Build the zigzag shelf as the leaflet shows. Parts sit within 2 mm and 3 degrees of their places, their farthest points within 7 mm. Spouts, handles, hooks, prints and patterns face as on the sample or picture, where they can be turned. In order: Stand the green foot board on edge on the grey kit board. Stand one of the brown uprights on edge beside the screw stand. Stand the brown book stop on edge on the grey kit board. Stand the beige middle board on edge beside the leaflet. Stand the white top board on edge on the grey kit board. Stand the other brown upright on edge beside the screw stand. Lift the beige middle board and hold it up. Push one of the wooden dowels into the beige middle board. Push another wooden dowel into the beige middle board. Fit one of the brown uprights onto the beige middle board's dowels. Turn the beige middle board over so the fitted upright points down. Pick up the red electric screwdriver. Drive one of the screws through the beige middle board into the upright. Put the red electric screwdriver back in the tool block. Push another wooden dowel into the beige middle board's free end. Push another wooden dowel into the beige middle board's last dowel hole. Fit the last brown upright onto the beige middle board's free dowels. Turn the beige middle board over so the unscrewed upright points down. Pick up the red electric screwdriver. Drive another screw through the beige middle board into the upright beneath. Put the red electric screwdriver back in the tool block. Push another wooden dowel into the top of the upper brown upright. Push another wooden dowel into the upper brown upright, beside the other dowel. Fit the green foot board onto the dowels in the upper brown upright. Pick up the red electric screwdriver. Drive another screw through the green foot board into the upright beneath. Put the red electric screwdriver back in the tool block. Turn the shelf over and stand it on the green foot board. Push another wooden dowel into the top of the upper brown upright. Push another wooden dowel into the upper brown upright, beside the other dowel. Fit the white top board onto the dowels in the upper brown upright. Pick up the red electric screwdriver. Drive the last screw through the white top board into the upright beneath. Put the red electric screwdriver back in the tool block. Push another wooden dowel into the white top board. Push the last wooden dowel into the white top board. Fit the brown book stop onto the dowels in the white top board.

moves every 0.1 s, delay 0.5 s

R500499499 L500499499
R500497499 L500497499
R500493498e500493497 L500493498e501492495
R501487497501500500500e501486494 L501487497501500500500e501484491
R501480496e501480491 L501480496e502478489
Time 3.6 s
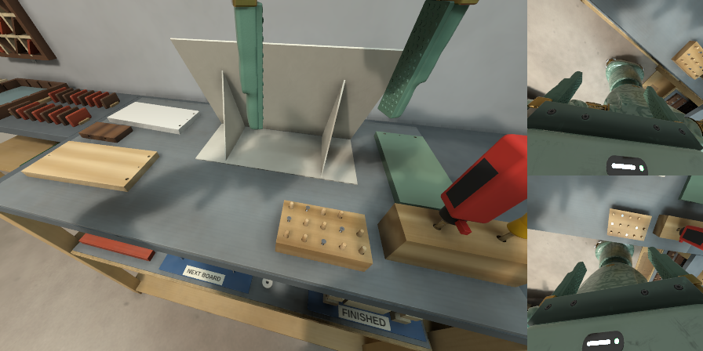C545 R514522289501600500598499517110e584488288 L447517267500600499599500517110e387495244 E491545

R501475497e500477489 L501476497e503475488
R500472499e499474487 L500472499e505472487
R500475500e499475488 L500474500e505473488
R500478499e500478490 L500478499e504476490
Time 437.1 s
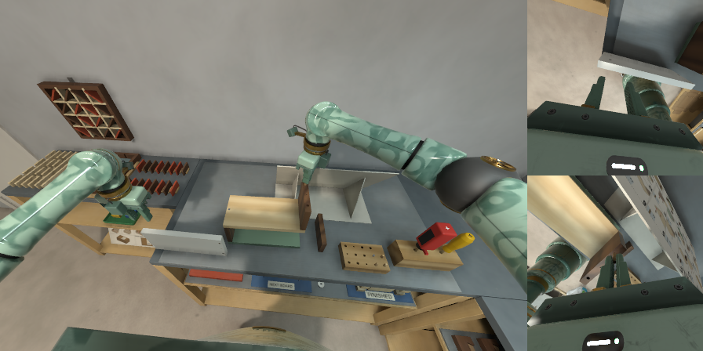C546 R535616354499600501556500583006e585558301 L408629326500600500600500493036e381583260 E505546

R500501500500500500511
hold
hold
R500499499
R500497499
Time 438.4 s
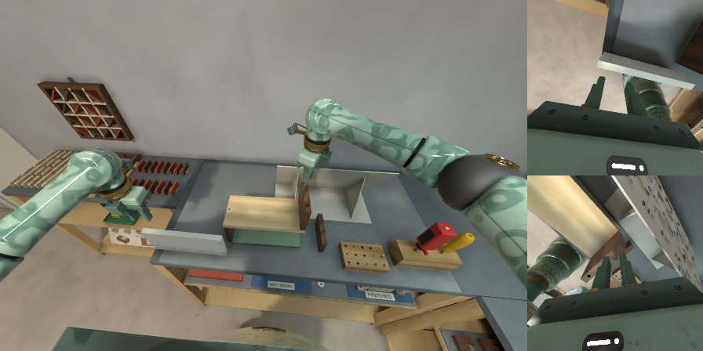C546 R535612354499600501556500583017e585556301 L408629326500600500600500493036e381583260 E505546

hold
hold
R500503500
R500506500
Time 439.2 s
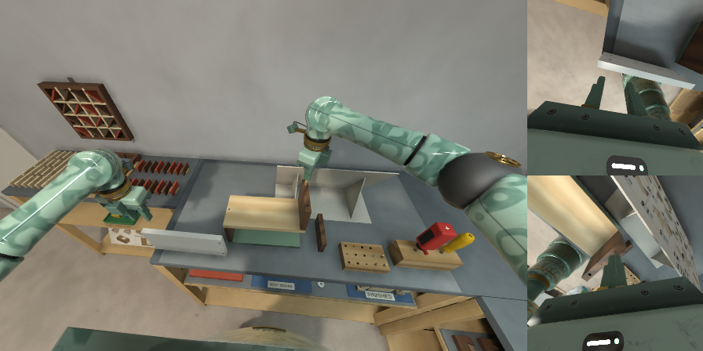C546 R535612354500600501556500583000e585556301 L408629326500600500600500493036e381583260 E505546

R500512499
R500512500
R499513500
R499513499
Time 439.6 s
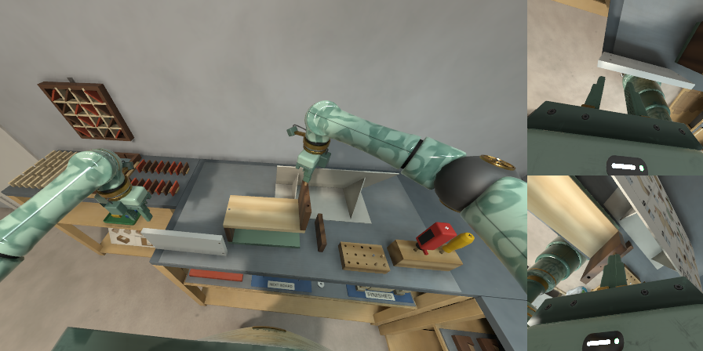C546 R535615355500600501556500583000e584557301 L408629327500600500600500493036e381583261 E505546

hold
hold
hold
hold
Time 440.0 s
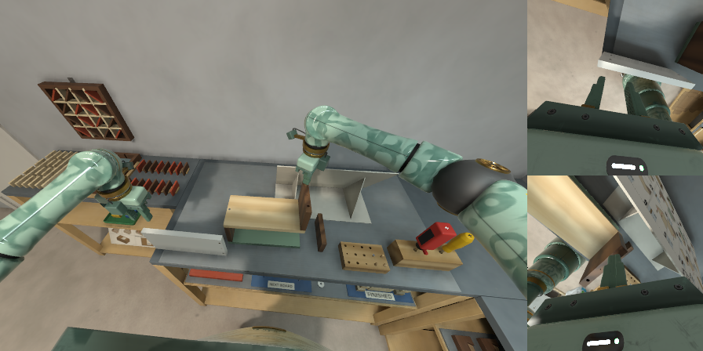C546 R535618355500600501556499583000e584559301 L408629327500600500600500493036e381583261 E505546

R500504500
R501500499
R504495497499502500500
R510491494499504500500
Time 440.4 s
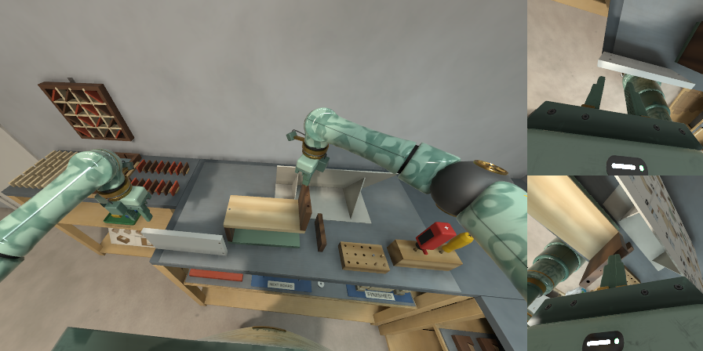C546 R535618355500600501556499583000e584559301 L408629327500600500600500493036e381583261 E505546

R518493487500508500500 L501499499
R526500481500512500510
R534510475500516500509
R539516472500518500517
R541519471499519500500
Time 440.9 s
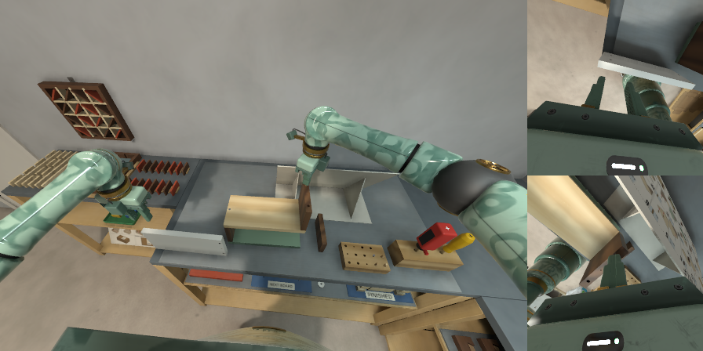C546 R535617354500600500557500582000e587558300 L408629326500600500600500493036e381583260 E505546

R541520470499520500500
R541520470499520500500
R541519470499519500500
R541519471500519500500
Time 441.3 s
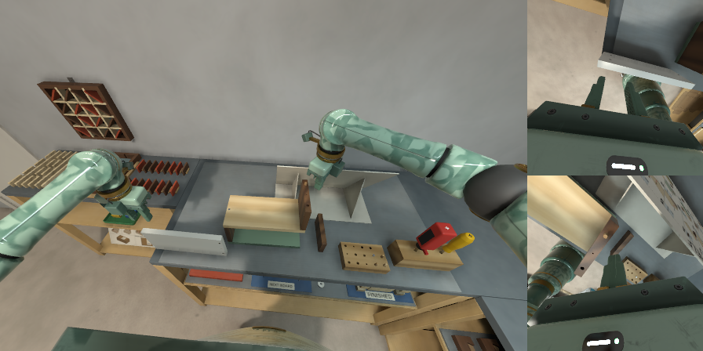C546 R549619344500600501574499567000e602559293 L408629326500600500600500493036e381583260 E505546

R542519471500520500500
R541519471500520500500
R540519471499519500500
R539521472499518500500
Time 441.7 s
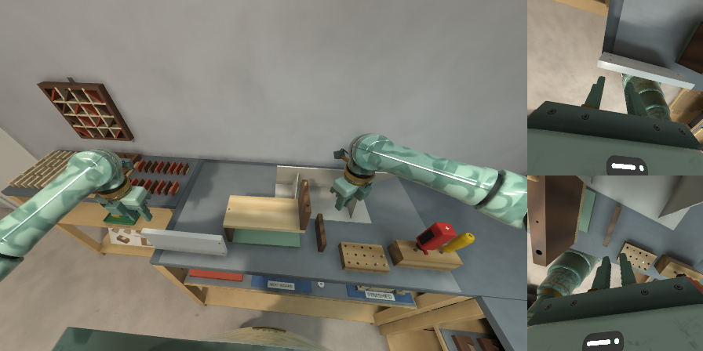C546 R565626334500600500589500546017e617561280 L408629326500600500600500493036e381583260 E505546

R536523474500517500500
R530529480500514500500
R521535486500510500500
R512540492500505499500
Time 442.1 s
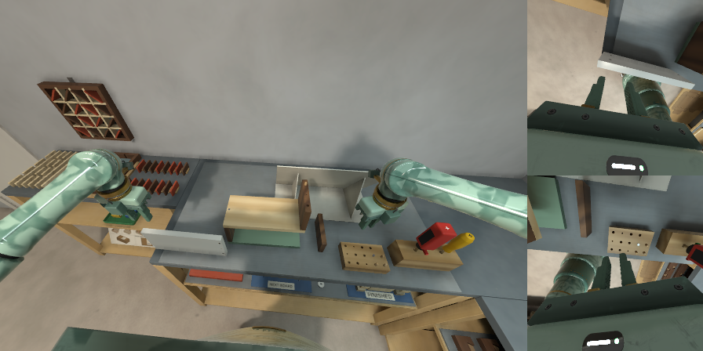C546 R582635322500600501598500519017e628561265 L408629326500600500600500493036e381583260 E505546

R505539497500502499500
R501531500
R500520500
R500509500
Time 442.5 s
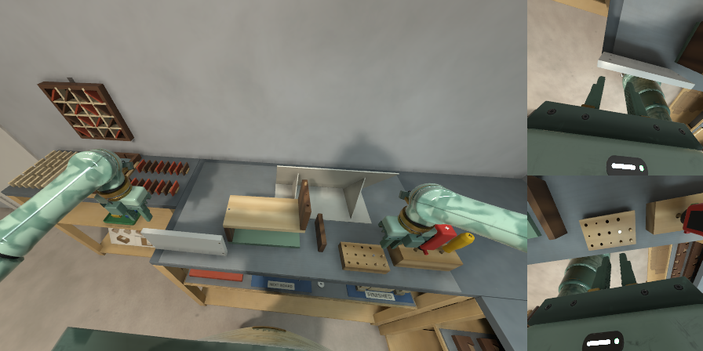C546 R597646312500600500600500497017e632562255 L408629326500600500600500493036e381583260 E505546

hold
R499500500
hold
hold
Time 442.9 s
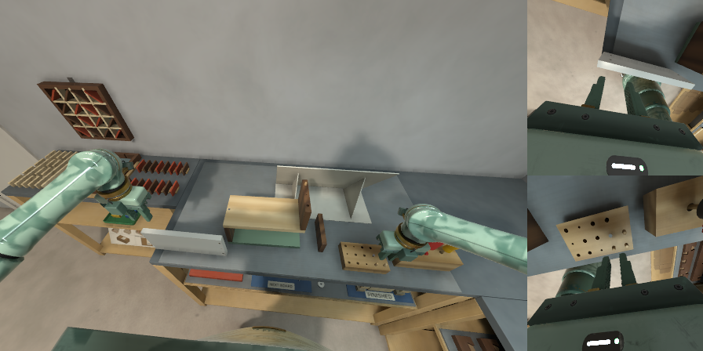C546 R599661310500600500600500493017e630568256 L408629326500600500600500493036e381583260 E505546

hold
hold
R500507499
R499515499
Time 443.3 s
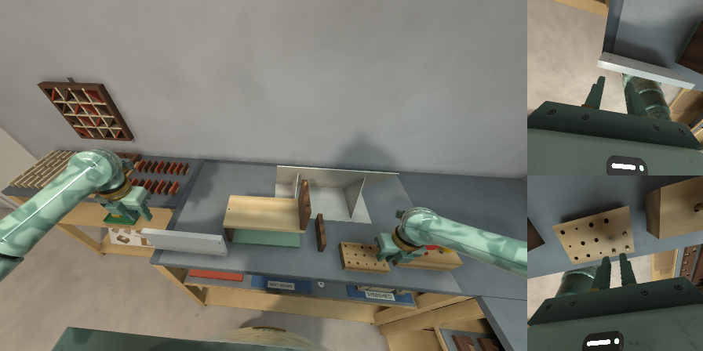C546 R599662311501600500600499493017e629569257 L408629326500600500600500493036e381583260 E505546

R498520498500500501500
R498521499
R499518499
R500511500
R500505500
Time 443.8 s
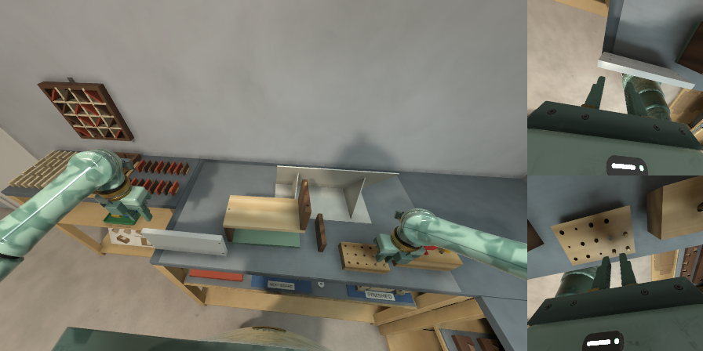C546 R598665310501600500600499494017e628570257 L408629326500600500600500493036e381583260 E505546

hold
hold
R500500500500500500483
hold
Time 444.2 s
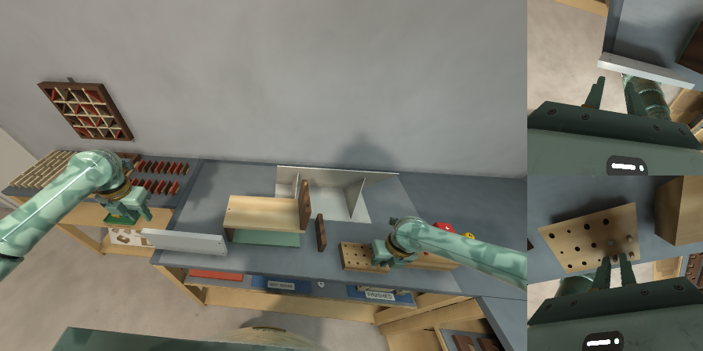C546 R598673310500600500600500493017e626574258 L408629326500600500600500493036e381583260 E505546

hold
hold
hold
hold
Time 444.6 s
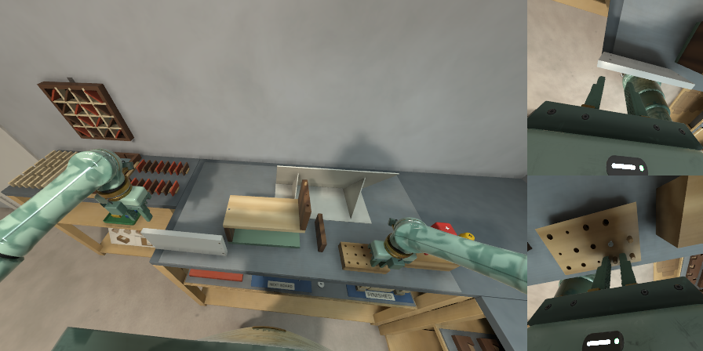C546 R598673310500600500600500493012e626575258 L408629326500600500600500493036e381583260 E505546

R500496499
R499491499
R499484500
R498477500
R495468501500498500500
R492461502500497500500
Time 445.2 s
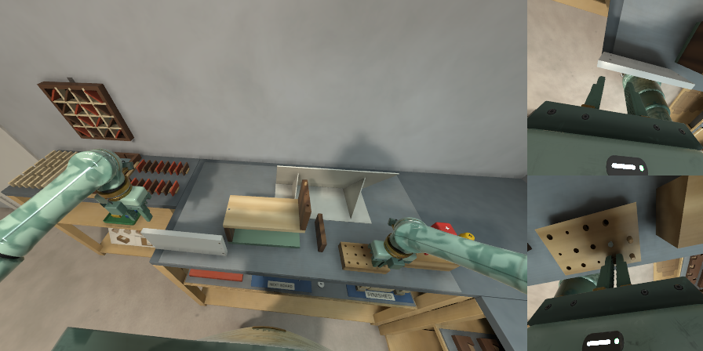C546 R598672310500600500600500494006e626574258 L408629326500600500600500493036e381583260 E505546

R488455504499496500500
R485451505499495500500
R484449505499494500500
R483449505500494500500
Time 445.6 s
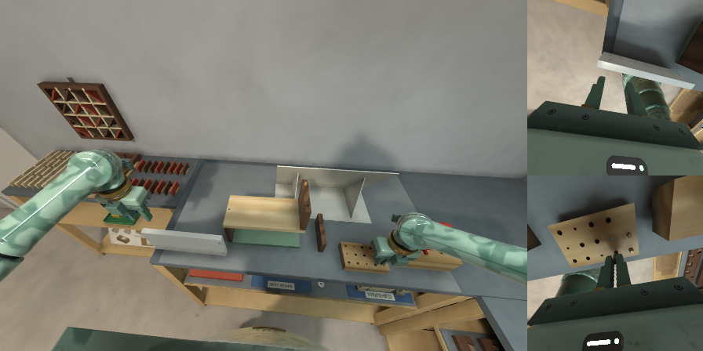C546 R597663310500600500600500494006e629570257 L408629326500600500600500493036e381583260 E505546

R484449505500494500500
R484449505499494500500
R482451506499494500500
R479455508499492500500
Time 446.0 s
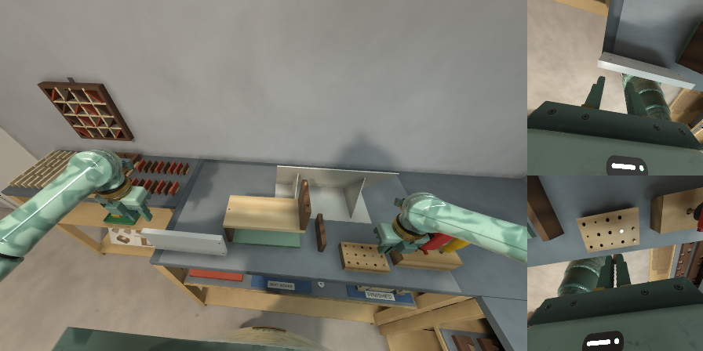C546 R591643312500600500600500501006e632562257 L408629326500600500600500493036e381583260 E505546

R474464510500488500500e491487523
R467474513500484500500
R460486516500479500500
R454494518500475500500
